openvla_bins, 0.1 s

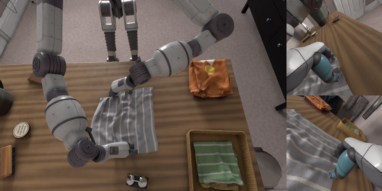R -101 279 804, 7 41 91, 100 -9 -4, 61, tips 21 13 153, 30 94 155, 6 95 154. L -120 -15 936, 5 40 91, 99 -12 0, 59, tips 21 -18 153, 29 -99 155, 5 -95 154. Base. Camera 1641, -6 -41 -91

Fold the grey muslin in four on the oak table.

129 128 128 128 128 128 108 128 128 128 128 127 128 128 127 128 129 128 128 128 128 128 108 128 127 128 128 129 128 128 129 128 128 128 128
